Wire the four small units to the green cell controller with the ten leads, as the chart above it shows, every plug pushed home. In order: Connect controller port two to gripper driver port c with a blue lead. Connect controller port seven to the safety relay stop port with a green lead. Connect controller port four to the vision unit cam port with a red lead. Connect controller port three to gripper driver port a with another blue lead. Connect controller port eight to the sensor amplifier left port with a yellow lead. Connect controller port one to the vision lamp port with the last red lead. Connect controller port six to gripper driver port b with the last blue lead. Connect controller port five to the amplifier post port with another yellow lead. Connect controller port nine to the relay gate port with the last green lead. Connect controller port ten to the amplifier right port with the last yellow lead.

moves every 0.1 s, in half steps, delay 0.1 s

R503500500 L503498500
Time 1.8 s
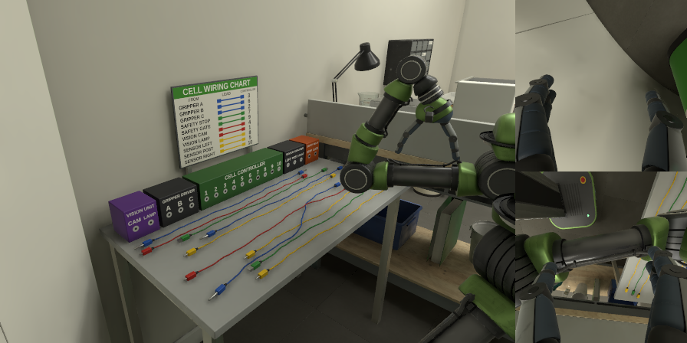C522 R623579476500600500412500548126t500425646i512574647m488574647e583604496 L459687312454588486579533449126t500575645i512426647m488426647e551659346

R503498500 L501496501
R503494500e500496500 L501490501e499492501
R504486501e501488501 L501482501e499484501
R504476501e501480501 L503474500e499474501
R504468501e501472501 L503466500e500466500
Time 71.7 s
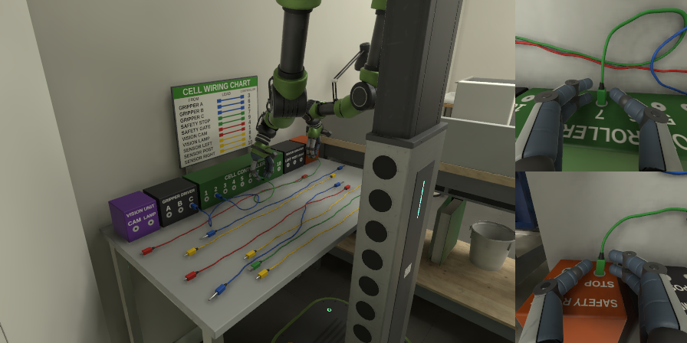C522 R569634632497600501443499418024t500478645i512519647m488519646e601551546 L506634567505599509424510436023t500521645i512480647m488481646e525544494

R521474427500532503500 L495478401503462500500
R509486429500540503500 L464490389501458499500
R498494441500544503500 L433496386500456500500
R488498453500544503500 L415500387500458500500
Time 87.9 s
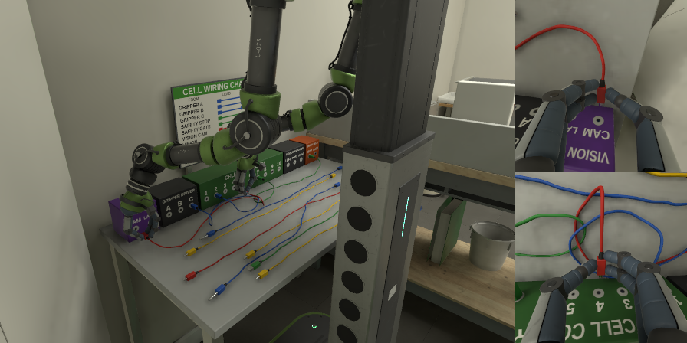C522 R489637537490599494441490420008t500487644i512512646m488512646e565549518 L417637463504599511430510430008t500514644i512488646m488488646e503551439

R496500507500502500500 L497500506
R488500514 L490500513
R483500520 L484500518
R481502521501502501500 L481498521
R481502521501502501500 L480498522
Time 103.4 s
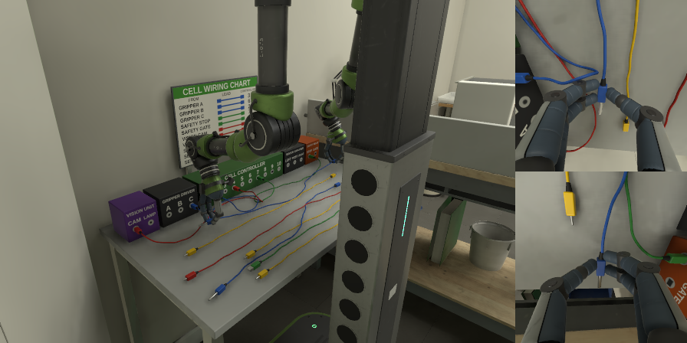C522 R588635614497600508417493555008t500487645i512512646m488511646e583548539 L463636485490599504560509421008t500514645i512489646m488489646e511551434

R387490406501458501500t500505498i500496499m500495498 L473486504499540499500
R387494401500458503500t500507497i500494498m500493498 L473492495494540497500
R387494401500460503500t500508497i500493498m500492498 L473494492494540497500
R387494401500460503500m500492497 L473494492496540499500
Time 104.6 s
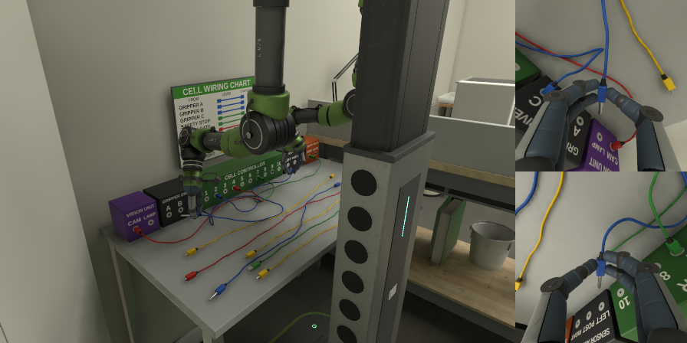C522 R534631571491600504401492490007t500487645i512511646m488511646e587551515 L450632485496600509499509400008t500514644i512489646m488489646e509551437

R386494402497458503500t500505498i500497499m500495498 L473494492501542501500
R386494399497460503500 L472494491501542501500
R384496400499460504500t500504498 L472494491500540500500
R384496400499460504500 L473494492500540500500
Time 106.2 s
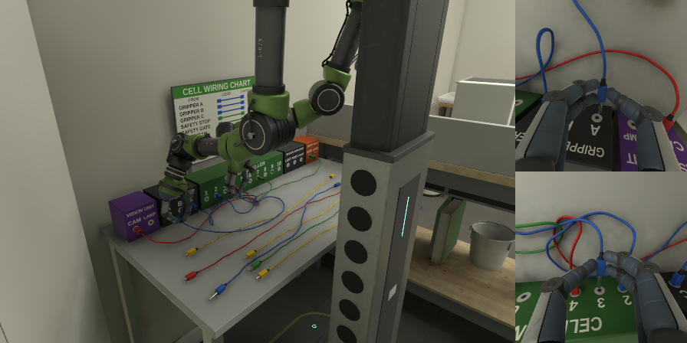C522 R481636528489599496439490422008t500487645i512512646m488511646e557547516 L437636484504599511433510426008t500514644i512489646m488489646e508551437

hold
hold
hold
hold
R503500500
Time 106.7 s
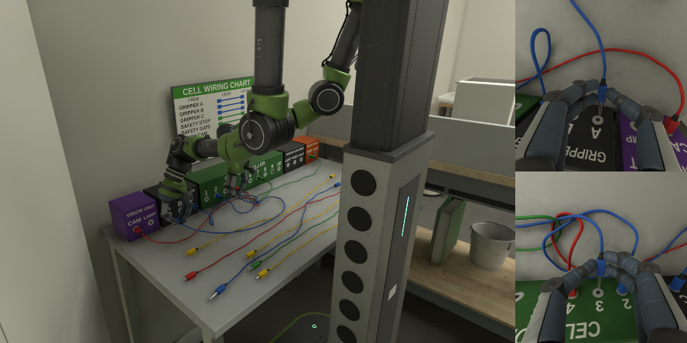C522 R481637529489599495442490419008t500487645i512512646m488511646e557547516 L437637485504599511431510428008t500514644i512489646m488489646e508551437

R504500501 L504498501
hold
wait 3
R497500506 L497498506500502500500
R494500511501502501500 L494496511500504500500
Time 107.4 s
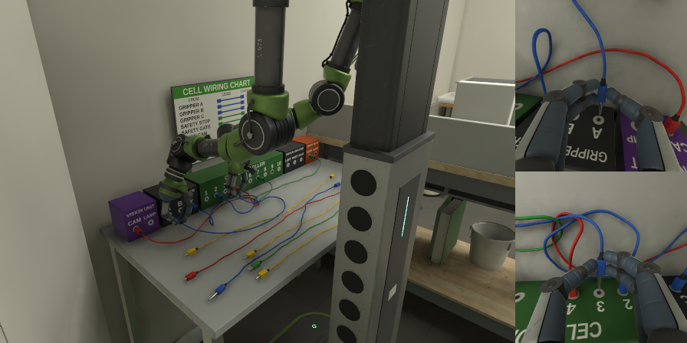C522 R481637529489599495442490419008t500487645i512512646m488511646e557547516 L437637485504599511431510428008t500514644i512489646m488489646e508551437

R490500515 L490496515
R488498517 L487498515
R486498517 L484498518
R484498518 L483498517
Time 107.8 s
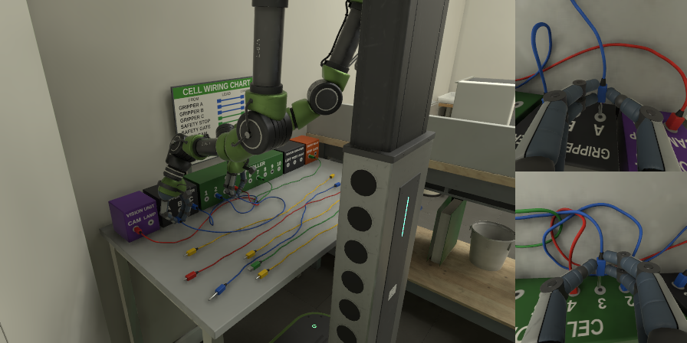C522 R480637531489599495441490420008t500487645i512512646m488511646e555546517 L436637487504599511430510429008t500514644i512489646m488489646e507551439

R480498519 L483498520
R480498522t500505498m500494497 L480498522t500490496i500509496m500508497
R480498522t500509496i500494498m500490496 L478498524t500484493i500514494m500513495
R477498525t500511495i500492497m500488495 L477498525t500482492i500515493m500514494
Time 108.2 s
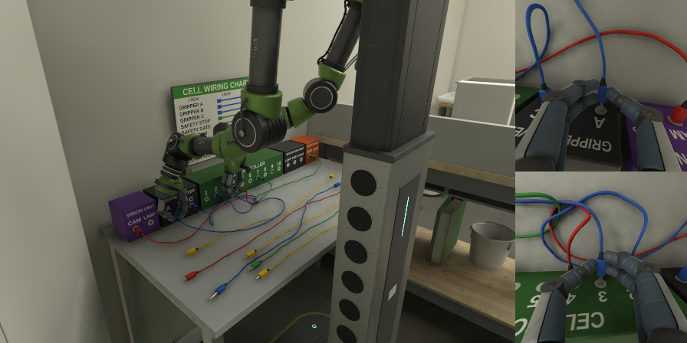C522 R477637534489599495441490420008t500487645i512512646m488512647e552545518 L433637489504599510430510429008t500514644i512489646m488489646e504551441

R476498526t500513494i500489496m500486494 L474496528
R474498528t500515493i500487495m500484493 L474498528
R474498525t500516493i500486494m500483492 L475496526
hold
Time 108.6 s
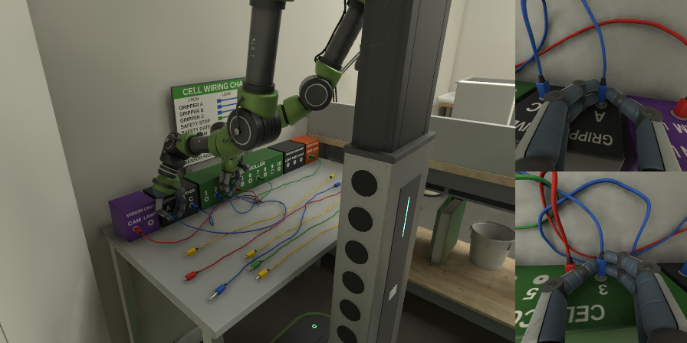C522 R474637536489599495442490420006t500489644i512511646m488512646e547543519 L430637492505599510430510429007t500514644i512489646m488490646e500550445

Rt500515493m500482492
Rt500516492m500484493
hold
hold
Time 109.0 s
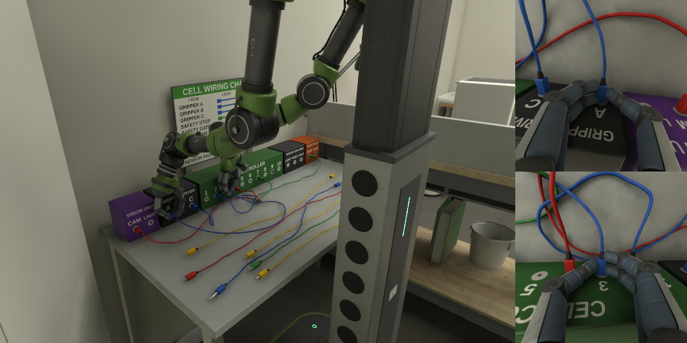C522 R473637537490599495442490419005t500489643i512512646m488512646e546542519 L430637492505599510430510429007t500514644i512489646m488490646e499550446

R490498513 L496498507t500491496i500508497m500507497
L501498499500500500500t500501500i500501500m500501500
L503498497t500501500i500499500m500498500
Lt500502500i500497500m500497500
Ri500485494 Lt500502500
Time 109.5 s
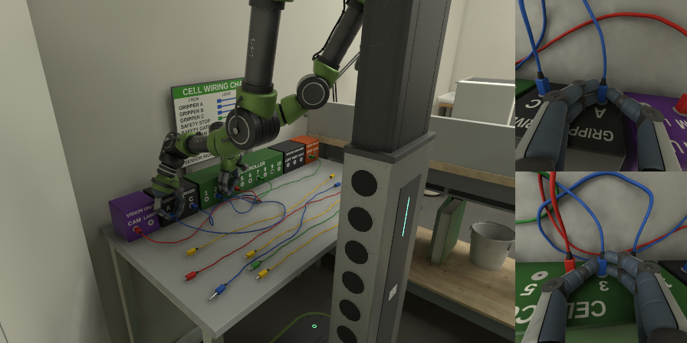C522 R473637537490599495442490419005t500490643i512512646m488512646e546542519 L430637492504599510430510430010t500516645i512488647m488489646e500550445

Rm500483493 Lm500498500
Li500499500
Lt500498500
L501502501500504500500t500499500i500497500m500497500
L503502500500506500500t500500501i500497500
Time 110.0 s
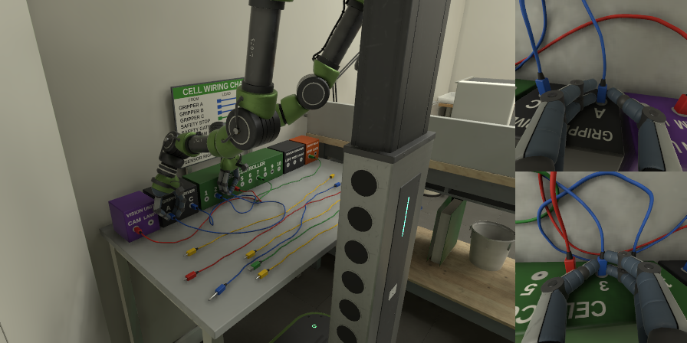C522 R473637537490599495442490419005t500490643i512512646m488512646e546542519 L430636492505599510430510430014t500517645i512486647m488486646e500550445

L503504500501510501500
L503504500501510501500
L503504500501510501500t500501500i500499500m500499500
L503502500501510501500
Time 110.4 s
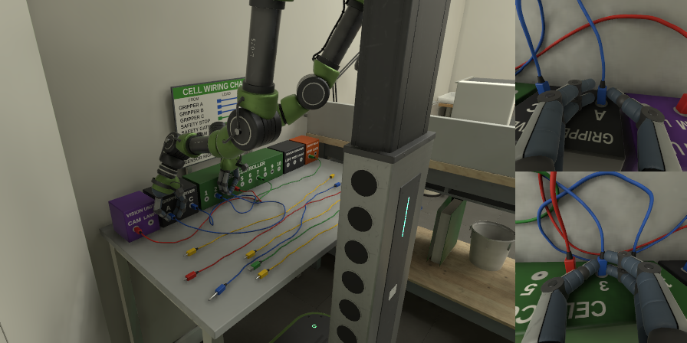C522 R473637537490599495442490419005t500490643i512512646m488512646e546542519 L430637492505599511427511433017t500517645i512483647m488483646e501551444

hold
hold
hold
Lt500496500i500504500m500504500
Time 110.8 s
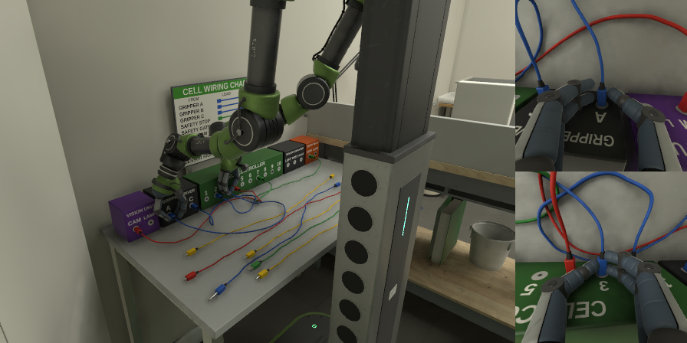C522 R473637537490599495442490419005t500490643i512512646m488512646e546542519 L431637491505599511424511436018t500518645i512483647m488483646e502551443

Li500505500
Lt500495500i500505500m500504500
Lt500501500i500505500m500505500
Lt500498499i500501499m500501499
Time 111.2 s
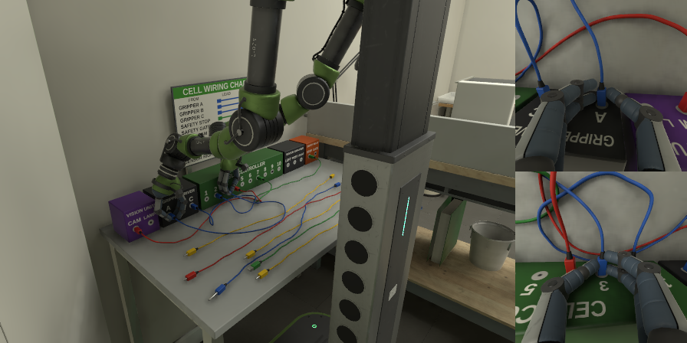C522 R473637537490599495442490419005t500490643i512512646m488512646e546542519 L431637491505599511424511436011t500515646i512487647m488486646e502551443

Lt500492497i500505498m500505498
Lt500485494i500509496m500508496
Lt500481491i500513494m500513494
Lt500481491i500513494
L497500508t500482492
L493500513m500513495
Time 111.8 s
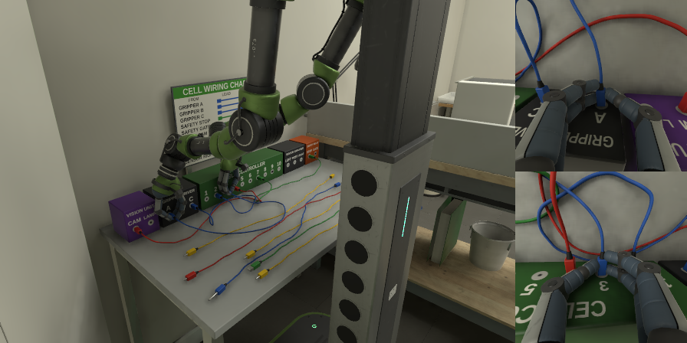C522 R473637537490599495442490419005t500490643i512512646m488512646e546542519 L430637491505599511424511436006t500512644i512490646m488489645e502551443

L487500518
L484498521
L483498522
hold
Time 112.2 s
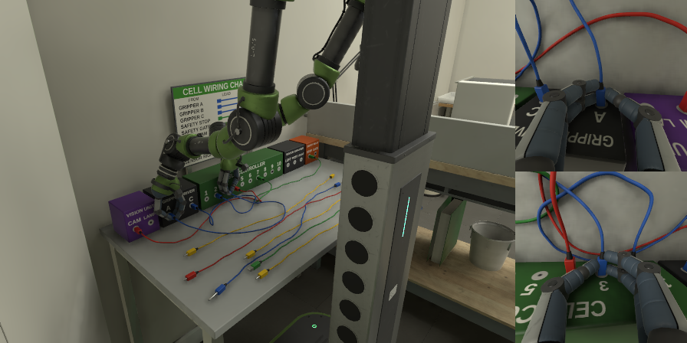C522 R474637537490599495442490419005t500490643i512512646m488512646e546542519 L430638492505599510424511436006t500512644i512489646m488489645e501551444

hold
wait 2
R496498504t500508497i500492497m500491497 L494498508501500501500t500485493i500511496m500511496
R501498499500500500500t500499500i500499500m500499500 L501498499500500500500t500494497i500503498m500503498
Rt500499500i500501500m500501500 L503498497t500505500i500494500m500495500
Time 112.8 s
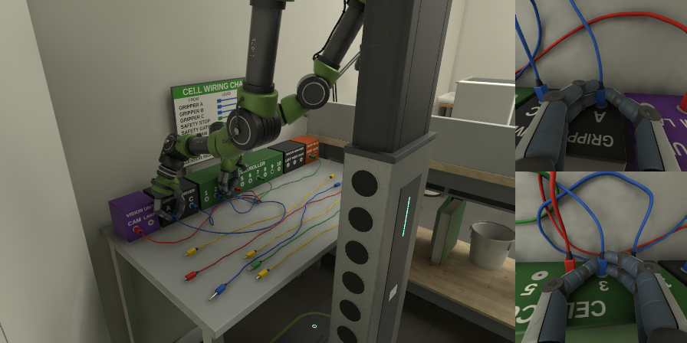C522 R474637537490599495442490419006t500489643i512512646m488513647e546542519 L430638492506599510424511436006t500512644i512489646m488489646e500550444

R503500500t500498500i500503500m500503500 Lt500508501i500492501m500492501
Rt500497500i500504500m500504500 Lt500509501i500491501m500492501
R506496497t500496500i500503500 L507496496t500506501i500494501m500495501
R516476488t500498500 L517476486t500502500i500498500
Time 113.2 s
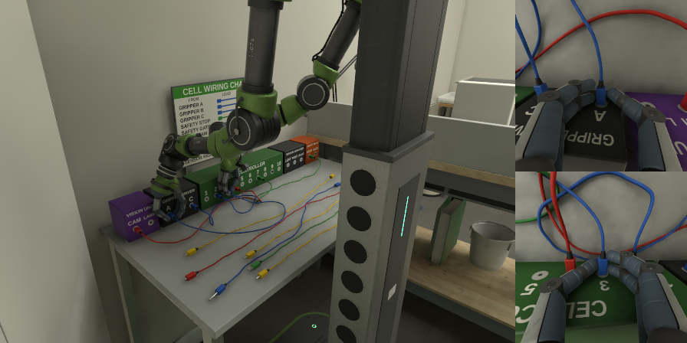C522 R473637537490599495442490420012t500487644i512516646m488516647e547543519 L430638492506599510424511436019t500519645i512482646m488482646e501551444

R530458476500502500500i500501499m500501499 L527460474500498500500
R553454471500512500500t500498501i500501500m500502500 L537454458500488500500t500499500
R575462474500526500500t500497501 L542462446501476501500
R595478497500538503500t500496502i500501501m500502500 L539476443501464501500
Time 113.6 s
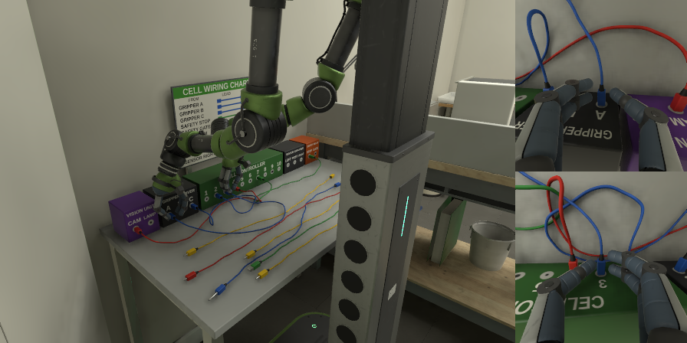C522 R477632535490599495440490420016t500484644i512518646m488518647e553545518 L433633489506599510425511435024t500521645i512480646m488480646e505551440

R607490522499544501500t500497501 L532488447501456501500
R614496549499548501500t500498501i500501500 L525494457500452500500
R618500567500550500500 L520498464500450500500
R620500576500550500500t500499500 L516500468500450500500
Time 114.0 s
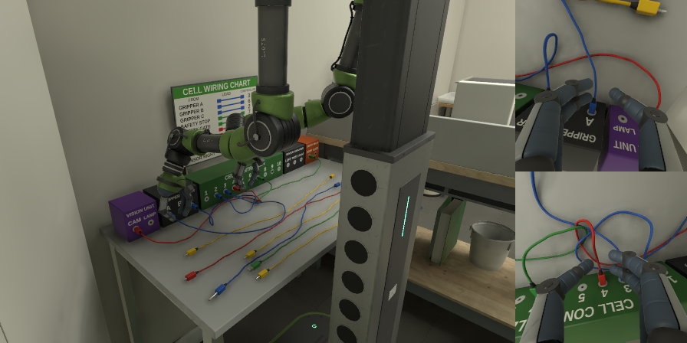C522 R492630536488599497425489435021t500481645i512519647m488520647e569550518 L438630480502599512441511420023t500520645i512480646m488480647e512551434

R622500580500550500500 L515500469500450500500
R622500580500550500500 L515500469500450500500
R622498583501550501500 L515498469500452500500
R622500583501550501500 L515498469500452500500
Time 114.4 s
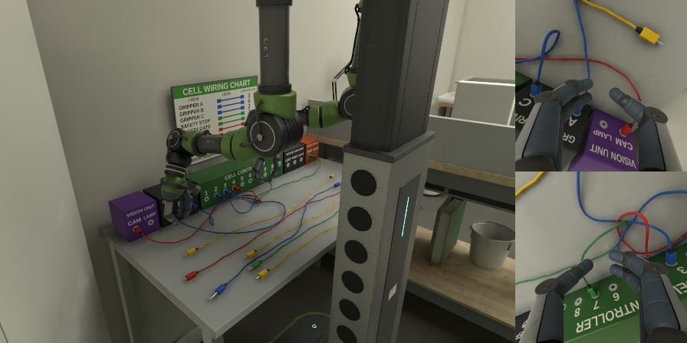C522 R511630549487599500410488458023t500480645i512519646m488520647e583551517 L440630475499599512465511407023t500520645i512480646m488480647e513551433

R620500581501550501500 L515500469501452499500
R620500578500550500500 L516502468501450499500
R619502577501550499500 L518504466500450500500
R619504574501550499500 L518504464501450501500
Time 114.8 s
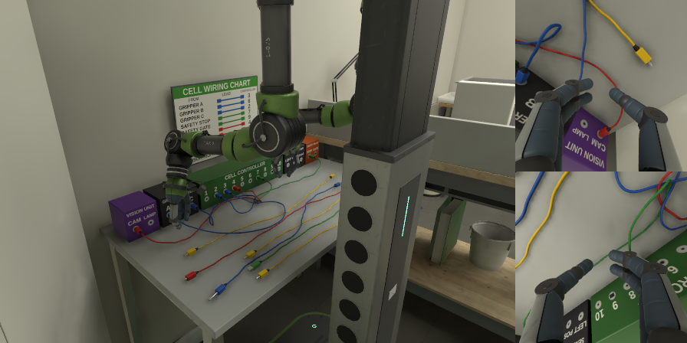C522 R530630562486599504402487484023t500480645i512519646m488520647e591551513 L442630470496599512490512401023t500520645i512480646m488480647e514551433

R618506573503550500500 L519506462501452501500
R618510567501550501500 L519508462501452501500
R616510566500550500500 L520508461500452500500
R616512566501550499500 L519508462500450500500
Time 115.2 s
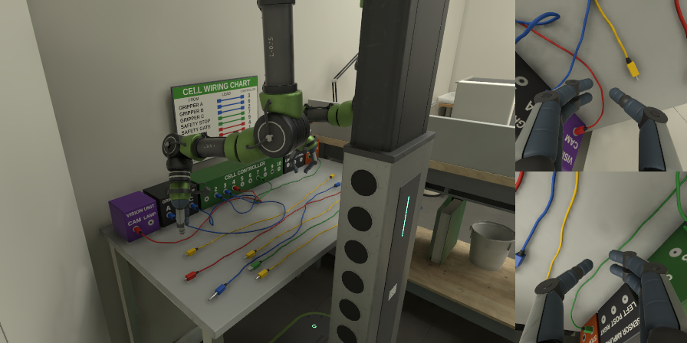C522 R548631574487599507402486512023t500480645i512519646m488520647e592551508 L445632465492599512517513402023t500520645i512480646m488480647e517551432

R616510566501550499500 L519508462501450499500
R618512567501550499500 L519508462501450499500
R616510566501550499500 L519508462501452499500
R612514564500548500500 L519510465500452500500
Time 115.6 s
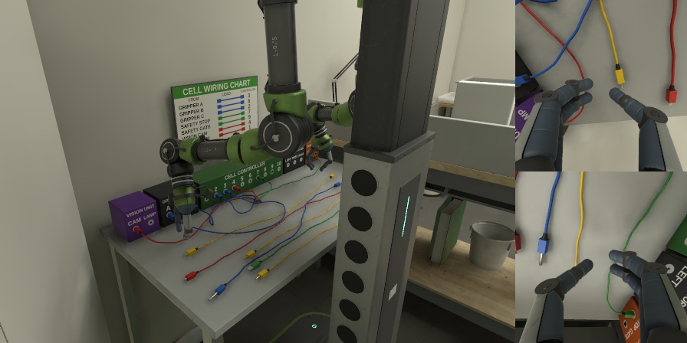C522 R567632584489599510409486538023t500480645i512519646m488520647e589551509 L448633459489599510543513411023t500520645i512480646m488480647e519551431

R601514558501546499500 L518514466501456501500
R578520544501538499500 L515520475501462501500
R549522528501530499500 L510522482500470500500
R525518515500520500500 L504518490
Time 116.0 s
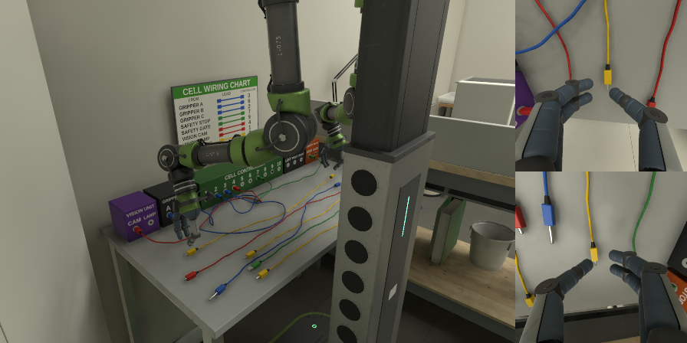C522 R583635593492599513421486560023t500480645i512519646m488520647e586551516 L450635454487599507564514424023t500520645i512480646m488480647e522550431

L501510496500490500500
hold
R501500499
hold
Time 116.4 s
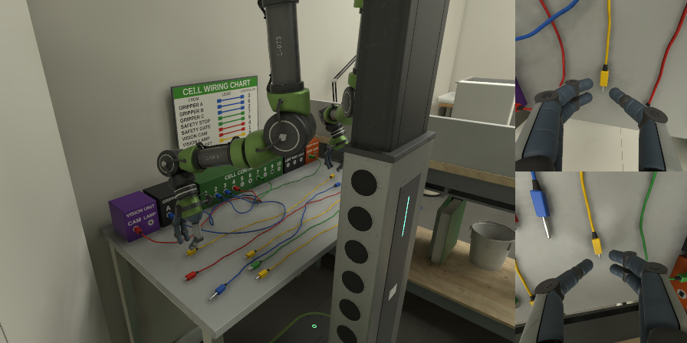C522 R586637595493599513427486566023t500480645i512519646m488520647e585551519 L451637453487599506570514430023t500520645i512480646m488480647e521550432

hold
hold
hold
L500500497
R499500499
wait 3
R496504493500494497500 L503506503499500499500
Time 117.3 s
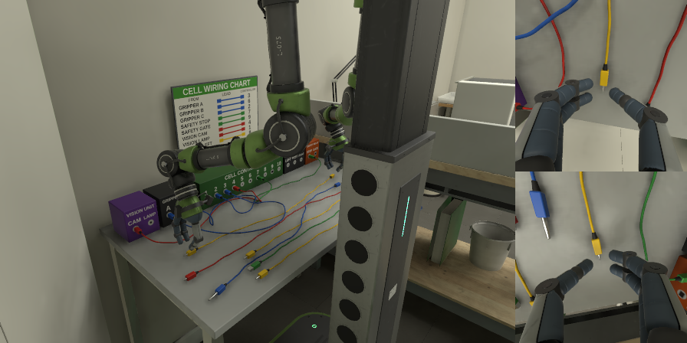C522 R586637595493599513427486566023t500480645i512519646m488520647e585551519 L451637452486599506570514430023t500520645i512480646m488480647e521550432

R492510489497490494500 L506510506496502496500
R488514481496486493500 L508514509494502494500
R486516483494484494500 L508516509494502494500
R486518483494486494500 L508518509494500494500
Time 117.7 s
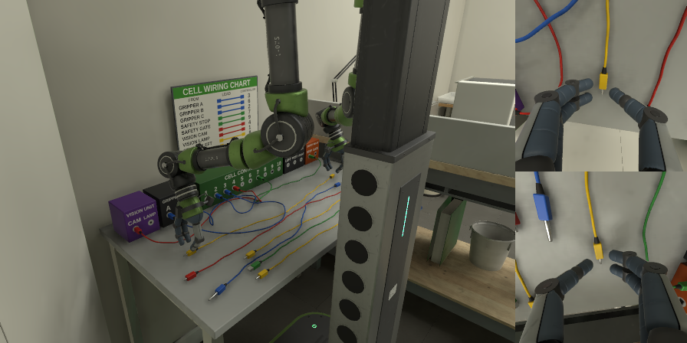C522 R585639594495599511423489563023t500480645i512519646m488520647e585551519 L451639453488599504570511429023t500520645i512480646m488480647e520551432

R488518484496486496500 L508520506496500496500
R492520489 L507520504497500497500
R494522491497494497500 L506522503
R499522496 L504522501499500499500
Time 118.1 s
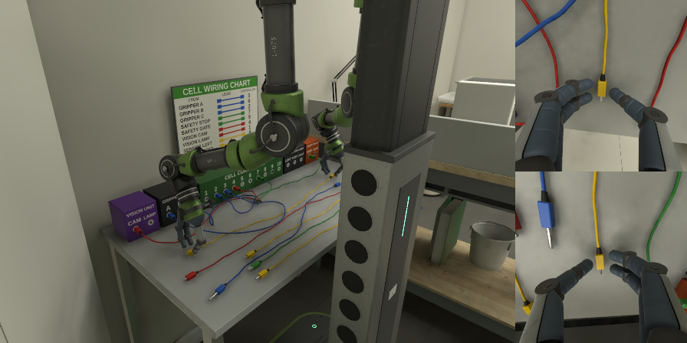C522 R583642592497600509419492558023t500480645i512519646m488520647e585551519 L452642455491600502570508429023t500520645i512480646m488480647e517551433

R500522497 L503522500
L500516500
hold
Lt500501501
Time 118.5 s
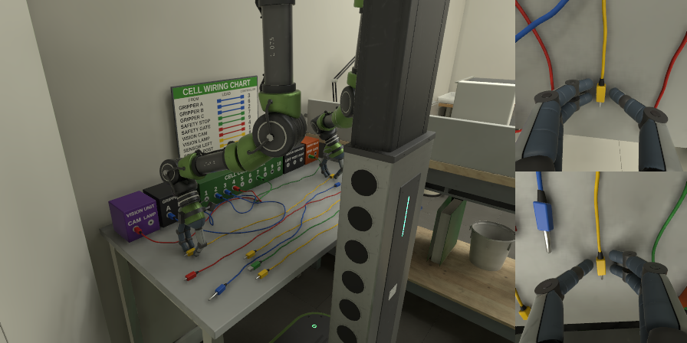C522 R583645591498600508418494557022t500480645i512519646m488520647e585551521 L453645455491600501570507429022t500520645i512480646m488480647e516551433

Rt500502501i500496500m500496500 Lt500498501i500504500m500504500
R499506499t500503501m500495500 Lt500497501m500505500
Ri500495500m500495500 Li500504500m500505500
Rt500504500i500495500m500495500 Lt500496500i500504500m500505500
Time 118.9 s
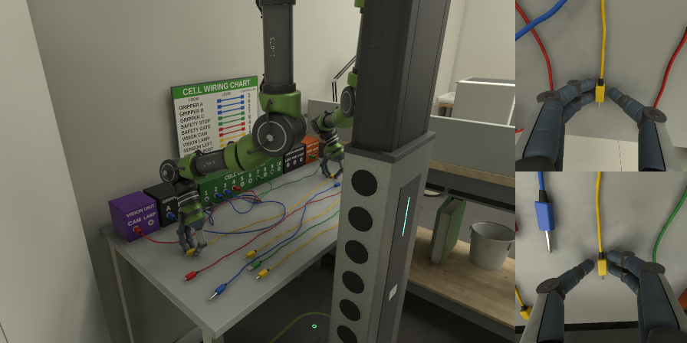C522 R583645591498600508418494557017t500482645i512516646m488516647e585551521 L453645454492600501570506429018t500518645i512483646m488484647e515551434

Rt500504500i500496500m500496500 Li500504500m500504500
Rt500502500i500499500m500499500 Lt500496500i500504500
Rt500504499i500497499m500496499 Lt500497501
Rt500508497i500493497m500493497 Lt500499500i500502499m500502499
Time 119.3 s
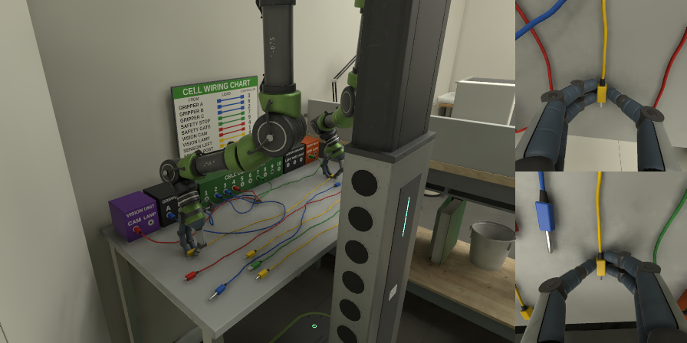C522 R583645591498600508418494557011t500485645i512513647m488513647e585551521 L453645454492600501570506429011t500515645i512487647m488487647e515551434

Rt500512495i500491496m500490496 Lt500493497i500506497m500507497
Rt500510496 L499508501t500487494i500511495m500512495
Rt500510496i500492497m500491496 Lt500488495i500509496m500510496
Rm500490496 Lt500488495i500510496m500510496
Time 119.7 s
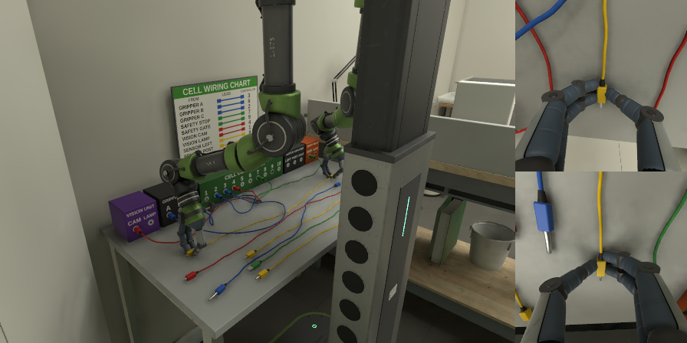C522 R583645591498600508418494557007t500487643i512511645m488511646e585551521 L453645455492600501570506429008t500514644i512488646m488489646e515551434

Rt500510496i500492497 Lm500511496
Lt500488495i500511496
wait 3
R499496499 L499498501
R499490499 L501492501
R497484497 L503486503
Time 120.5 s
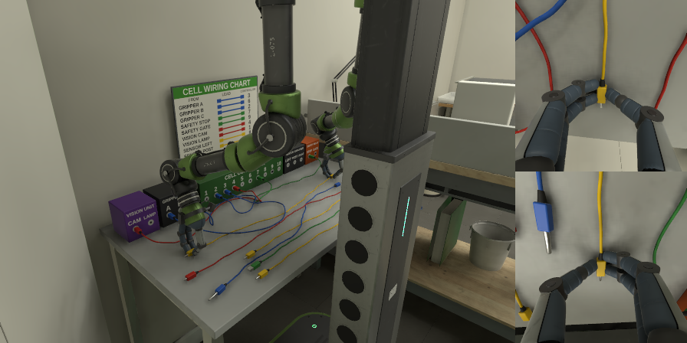C522 R583645591498600508418493557006t500487643i512511645m488511646e585551521 L453645455491600501570507429007t500513643i512488646m488489646e515551433

R497480497 L504482501
R499480496t500506498i500495498m500493497 L504480501
R500480494 L506480500
R500480494 L504480501
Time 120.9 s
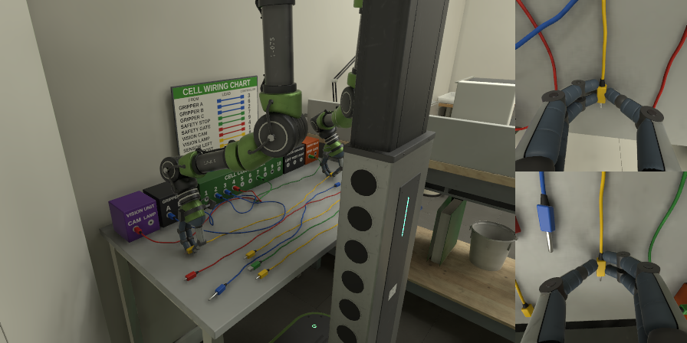C522 R582643591497600508418493557007t500487643i512511645m488511646e585551519 L453643455491600501570507429007t500513643i512488646m488489646e517551433

R499482496 L501482501
R499486499 L501486501
hold
Lt500489496i500510496
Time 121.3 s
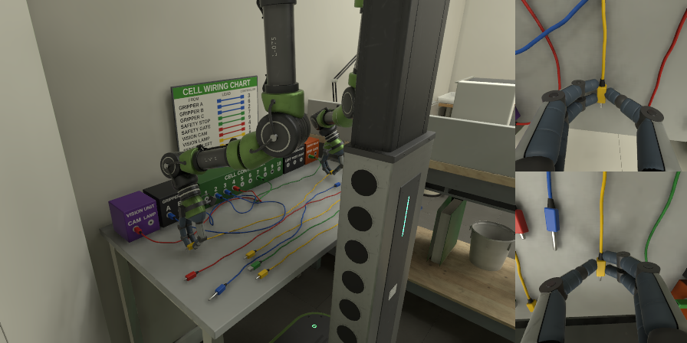C522 R582640590497600508418493557007t500487644i512511645m488511646e585551517 L453640456491600501570507429007t500513643i512488646m488489646e518551432

hold
hold
R484488501501492501500 L495488515500510500500
R466476505501482501500 L492476535500520500500
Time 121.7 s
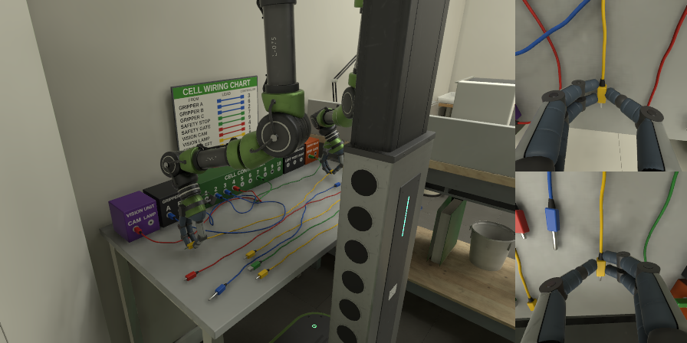C522 R582640590497600508418493557007t500487644i512511645m488511646e585551517 L454640456491600501570507429008t500514644i512488646m488489646e518551432

R448466506501470501500 L483462566503532500500t500489496m500510496
R441464505500462500500 L482456590503540500500
R442472498500456500500 L484458613504544501500
R448480492499454501500 L492466624504546501500t500490496i500509496m500509496
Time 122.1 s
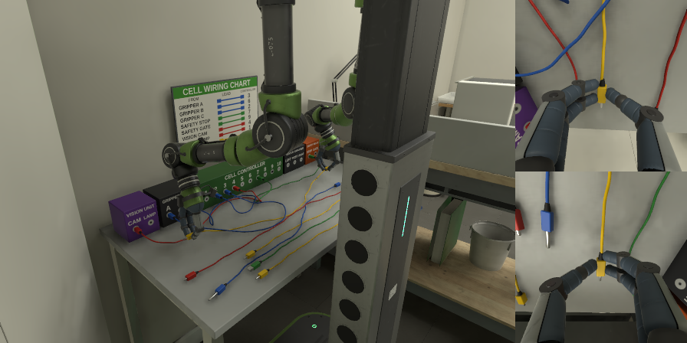C522 R575635591496600508412493546007t500487644i512511645m488511646e586551517 L451635464491600503559507420008t500514644i512488646m488489646e515551433

R454490486499452501500 L506476625504546501500
R455492485500454503500 L522484615504548501500
R456494484500454503500 L538490600503548500500
R458494482500454503500 L548492590501548499500
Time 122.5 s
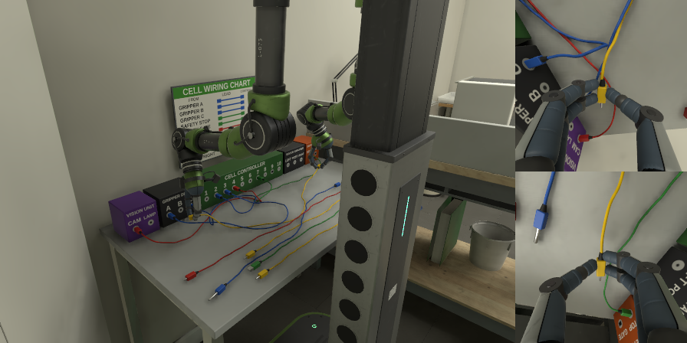C522 R567633590494600506403493522007t500487644i512511645m488511646e586551515 L451631484492599506537509408008t500514644i512489646m488489646e508551437

R458494482500452503500 L555494583500548497500
R458494482501452501500 L560496579499548496500
R456494484501452501500 L561498575500550497500
R456494484501454501500 L562500573501550499500
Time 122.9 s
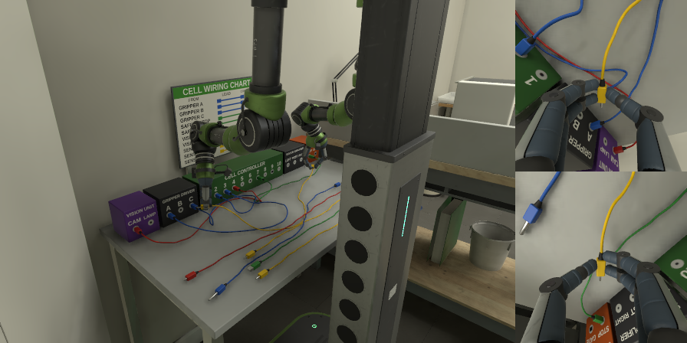C522 R560632587492600504400492497007t500487644i512511645m488511646e588551512 L459630498494600508512509401008t500514644i512489646m488489646e506551441

R456494484500454503500 L564500572501550499500
R458494482499454501500 L564500572501550499500
R456494484500454503500 L564498572501548499500
R456494484500454503500 L562498573501548499500
